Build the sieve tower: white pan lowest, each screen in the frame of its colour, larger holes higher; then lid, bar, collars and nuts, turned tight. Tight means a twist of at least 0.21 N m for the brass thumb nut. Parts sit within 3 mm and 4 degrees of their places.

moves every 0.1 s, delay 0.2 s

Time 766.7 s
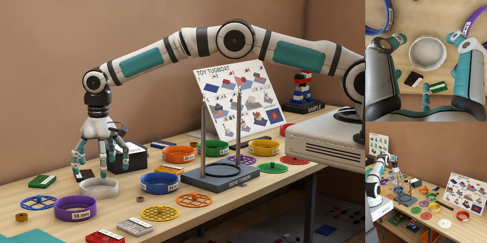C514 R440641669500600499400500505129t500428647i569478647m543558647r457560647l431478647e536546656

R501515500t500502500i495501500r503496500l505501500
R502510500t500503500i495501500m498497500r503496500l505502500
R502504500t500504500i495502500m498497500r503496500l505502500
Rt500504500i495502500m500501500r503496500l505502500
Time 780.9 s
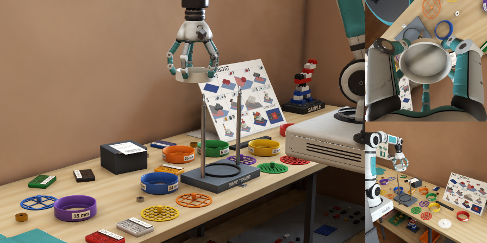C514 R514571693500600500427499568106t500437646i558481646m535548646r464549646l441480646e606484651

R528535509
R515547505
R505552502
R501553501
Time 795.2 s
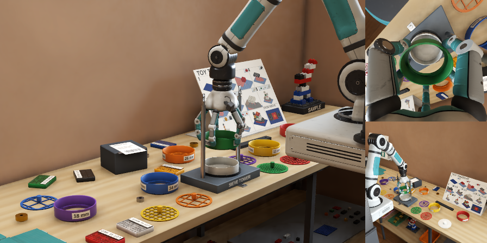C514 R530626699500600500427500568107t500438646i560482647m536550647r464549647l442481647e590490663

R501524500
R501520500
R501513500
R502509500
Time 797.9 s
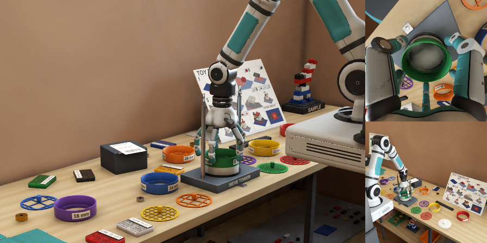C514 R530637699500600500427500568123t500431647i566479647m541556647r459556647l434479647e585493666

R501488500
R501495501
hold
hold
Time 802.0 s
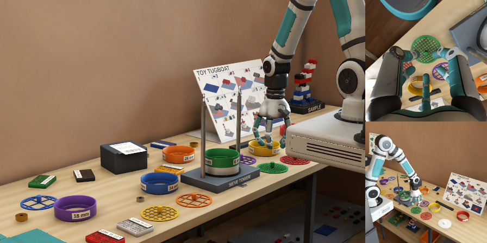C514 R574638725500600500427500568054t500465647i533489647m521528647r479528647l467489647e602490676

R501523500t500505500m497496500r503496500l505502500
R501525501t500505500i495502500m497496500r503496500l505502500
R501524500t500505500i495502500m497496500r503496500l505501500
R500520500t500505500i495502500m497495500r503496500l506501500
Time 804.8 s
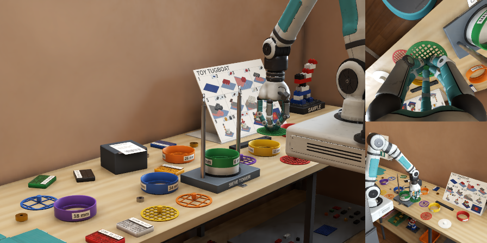C514 R573621724500600500427500568008t500487646i512496646m507510646r493510646l489496646e608486665

R491448495
R488450492
R484451490
R479454488
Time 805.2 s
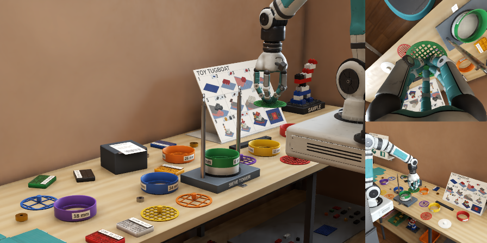C514 R569595721500600500427500568008t500487646i512496646m507510646r493510646l489496646e618482648

R474458485
R469465482500499500500
R464472479
R460481477499500500500
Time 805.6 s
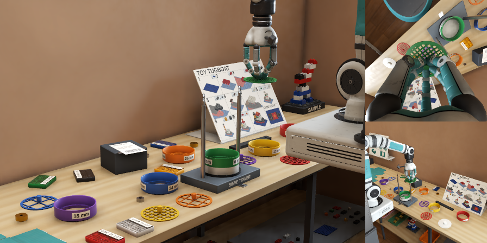C514 R559578716500600501427500568008t500487646i512496646m507510646r493510646l489496646e622482643

R457491475
R457503475
R461514477
R473531485
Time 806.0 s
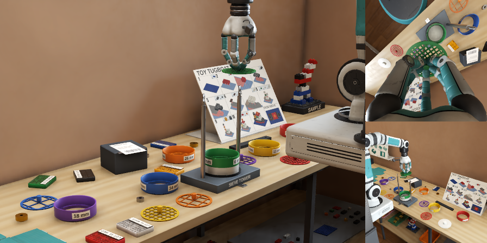C514 R538572703501600500426500568008t500487646i512496646m507510646r493510646l489496646e618482646

R486545492
R496551497
R501552500
R503552501
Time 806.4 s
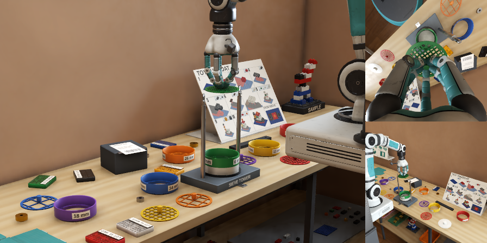C514 R530590698501600500426501568008t500487646i512496646m507510646r493510646l489496646e608483652

R502552501
R502549500
R502544500
R502534500
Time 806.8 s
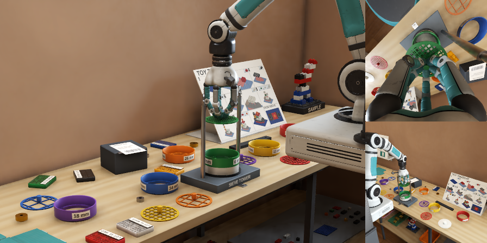C514 R530611699501600500427501568008t500487646i512496646m507510646r493510646l489496646e600485657

R501522500
R502510500
R502502500
hold
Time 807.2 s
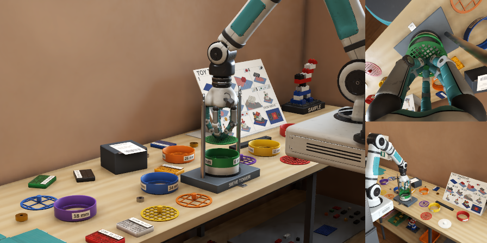C514 R530624699500600500426500568008t500487646i512496646m507510646r493510646l489496646e591489662

Rl515504491
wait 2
R502508500
R502518500
R501521500
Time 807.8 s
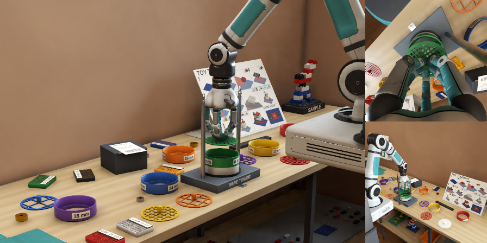C514 R530625699500600500426500568008t500487646i512496646m507510646r493510646l489496646e590490663

R501520501
R502518500
R502516500
R502515500
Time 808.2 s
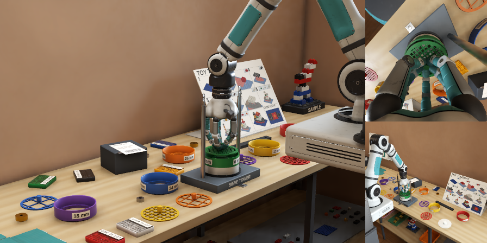C514 R530634699500600500426500568008t500487646i512496646m507510646r493510646l489496646e584493666

R501513500
R501507500
hold
hold
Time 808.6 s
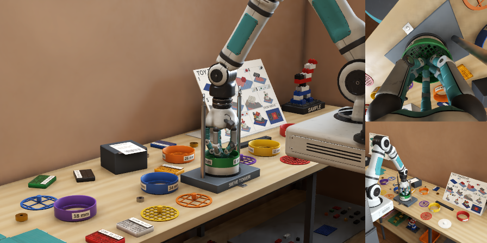C514 R530641699500600500426500568008t500487646i512496646m507510646r493509646l489496646e581495668

hold
R501499500t500507496i489503494m494490493r506492495l512503493
R501498500t500502499i496501498m498496498r502497498l504501498
Rt500499500i501500500m500501500r500501500l499500500
R501498500
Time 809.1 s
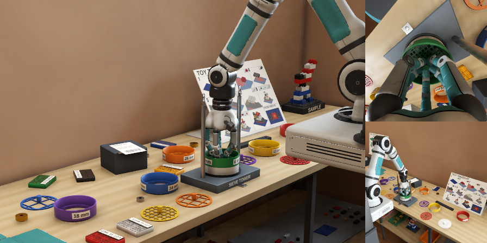C514 R530641699500600500426500568008t500487646i513496646m507510646r493510646l489496646e581495668

R501493500m500501500r500501500
R501485500t500499499i501500499r499501499l499500499
R502474500t500497499i503499499m502502499r498502499l497499499
R501464500t500492500i507498500m505506499r495506500l491497500
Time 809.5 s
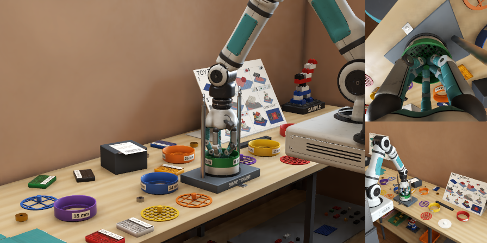C514 R530639699500600500426500568012t500486646i514496647m509512647r492511647l487496647e583494667

R501454500t500490501i509497501m507509500r494508501l489496500
R501448500t500489501i511496501m507510501r493510501l488496501
R501447501t500489501i511496501m507510501r493510501l489497501
R501447501t500488500i511496500m507509500r493510500l489497500
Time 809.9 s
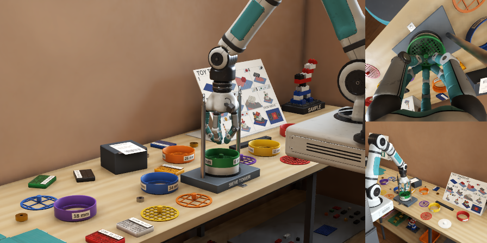C514 R530621699500600500426500568028t500477646i521493646m513518646r487517646l479493646e595487660

R501447500t500488500i512496500m507509500r493510500l489497500
R501447500t500489500i512496500m507510500r493510500l488496500
R501447500t500489500i512496500m507510500r493510500l488496500
R503448503t500489500i511496500m507510500r493510500l488496500
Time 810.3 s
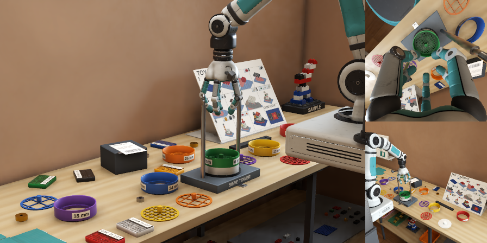C514 R530598699500600500426500568056t500462646i534489647m521529647r479529646l466489647e607484653

R509453512t500489500i511496500m507510500r493510500l489496500
R516462524t500489500i511496500m507510500r493510500l489496500
R522479535t500489500i512497500m507510500r493510500l489496500
R527495542t500489500i512497500m507510500r493510500l489496500
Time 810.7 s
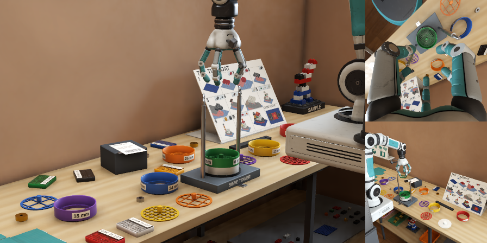C514 R532576702500600500426500568084t500449647i548484647m530540647r471540647l452485647e614483649

R529505544t500489500i511497500m507509500r493510500l489496500
R529510544t500488500i511496500m507509500r493510500l488496500
R528513544t500488500i511496500m507509500r493509500l488497500
R528514544t500490500i510496500m506509500r493509500l489497500
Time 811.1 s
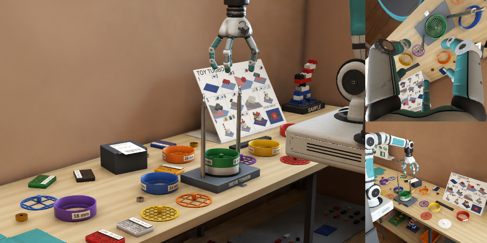C514 R544574720500600499426500568113t500435647i561480647m538552647r463552647l439480647e613483653

R528515543
R528516542
R528517542
R527517542
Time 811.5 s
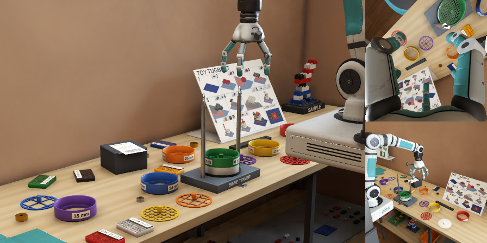C514 R556581740500600499426501568136t500424647i572476647m544561647r455562647l427477647e609485662

R527516542
R528516542
R528516542
R527516542
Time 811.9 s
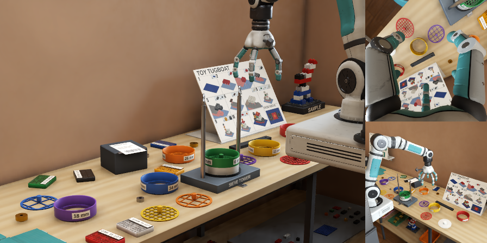C514 R566588757500600499426501568137t500423647i573476647m545562647r455562647l427476647e607488672

R527516541
R528516541
R528516541
R527517541
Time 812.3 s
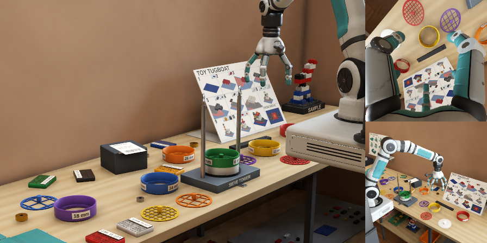C514 R578595776500600499426501568137t500423647i573476647m545562647r455562647l427476647e607494687

R527516542
R527516542
R527516541
R527516541
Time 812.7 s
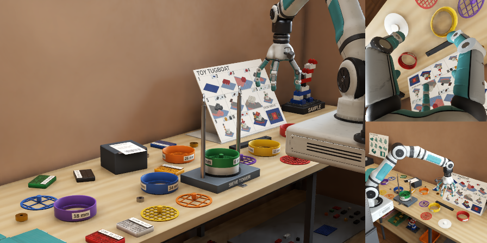C514 R592604798500600499426501568137t500423647i573476647m545562647r455562647l427476647e610508706

R527516541
R526518540
R523525536
R519533530
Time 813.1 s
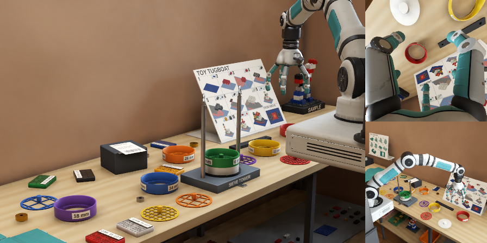C514 R603612817500600499426501568137t500423647i573476647m545562647r455562647l427476647e614526721

R512539519
R506541509
R502532502
R500521499
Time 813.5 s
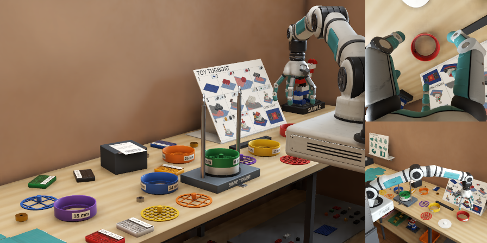C514 R611628828500600499426501568137t500423647i573476647m545562647r455562647l427476647e616546729

R500510499
hold
R500499499
hold
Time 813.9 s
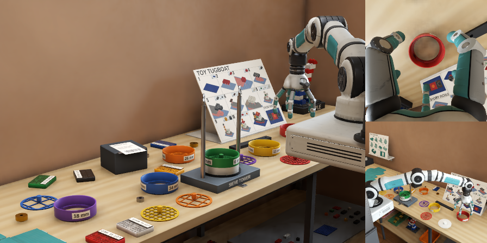C514 R611637829500600500426500568137t500423647i573476647m545562647r455562647l427476647e616549730

hold
hold
hold
R499498497
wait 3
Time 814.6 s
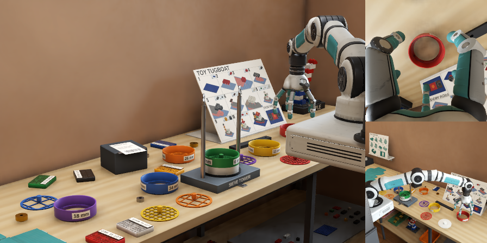C514 R611637829500600500426500568137t500423647i573476647m545562647r455562647l427476647e616548730

R499507498t500504500i498501500m499498500r501498500l502500500
R499516498t500506500i497501500m498497500r502497500l503501500
R499523498
R499525498i497501500m498497500r502497500l503501500
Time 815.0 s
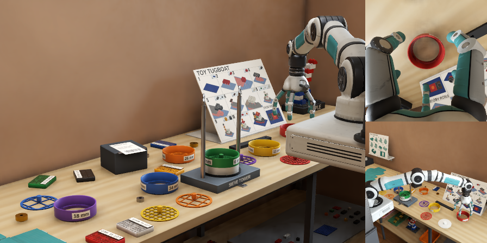C514 R610640828500600500426500568133t500426647i571477647m544560647r456561647l428477647e616550730

R499523498i497501500m498497500r502497500l503501500
R500519499t500501500i497501500r502497500l503501500
R501514499t500502500i497501500m498497500r503497500l503501500
R501510498t500502500i497501500m498497500r503497500l504501500
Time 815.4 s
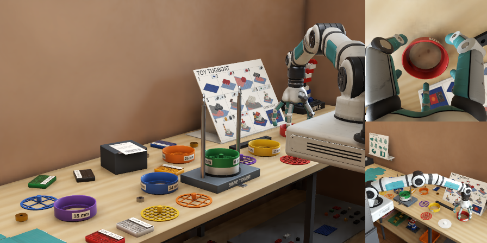C514 R610651828500600500426500568126t500429647i568478647m542557647r458558647l432478647e616556732

R500504498t500503500i497501500m498497500r503497500
Rt500503500i496501500m498497500r502496500l504501500
Rt500503500i496501500m498497500r502496500l504501500
R500499499i496502500m498497500r502496500l504501500
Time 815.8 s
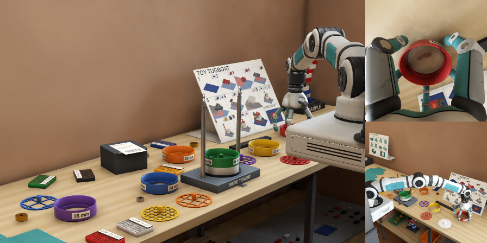C514 R610654828500600500426500568119t500432647i565479647m540555647r461555647l435479647e616558732

Rt500503500i496502500m498497500r503496500l504501500
Rt500503500i496502500m497497500l504502500
Rt500503500i496501500m497497500r503496500l504502500
Rt500499500i501500500m497496500r500501500l499500500
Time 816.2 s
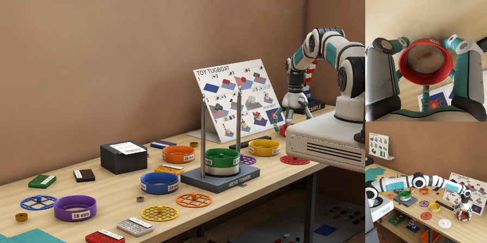C514 R610654828500600500426500568110t500436647i560481647m537551647r463550647l440480647e616558732

Rt500501500i498501500m499498500r502498500l502501500
Rt500506500i491503500m495493500r506492500l509503500
R500498499t500511500i484505499m491487499r510486499l516505499
R500494499t500512499i483505498m489486498r510486498l517506498
R500488498m490486498
R500477498
R499467496
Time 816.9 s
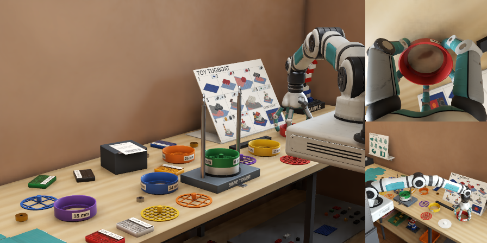C514 R610653828500600500426500568106t500437647i559481647m535549647r465549647l441481647e616556732

R495458490
R489454482
R483458473
R479466464
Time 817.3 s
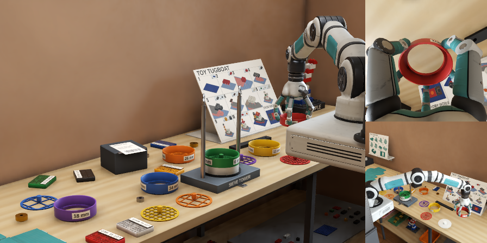C514 R608638825500600500427500568106t500437646i559481647m535549647r465549647l441481647e615540727

R476471460
R475474459
R474475459
R474475458
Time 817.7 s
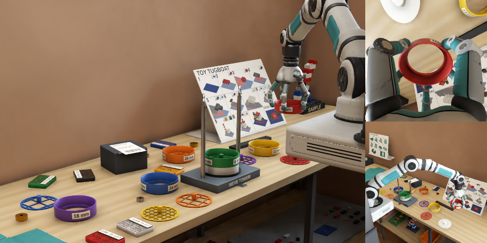C514 R599623810500600500426500568106t500437646i559481647m535549647r465549647l441481647e611518715

R475475458
R475475459
R475475459
R475475459
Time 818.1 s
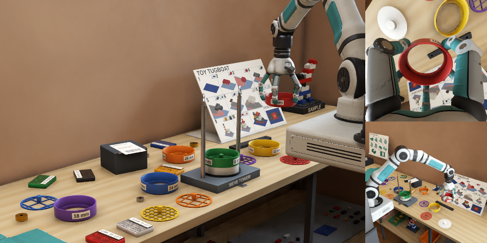C514 R587613791500600500426500568106t500437646i559481647m535549647r465549647l441481647e607503700

R475475459
R475475459
R475475459
R475475460i484506499r510487498
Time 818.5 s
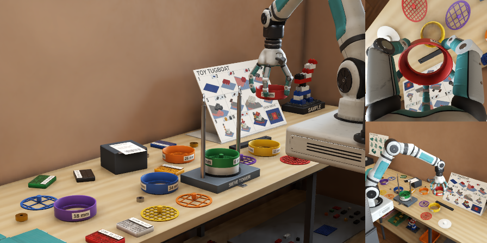C514 R576602773500600500427500568106t500437646i559481647m535549647r465549647l441481647e606493685

R475476460
R475476459
R475475459
R475475459
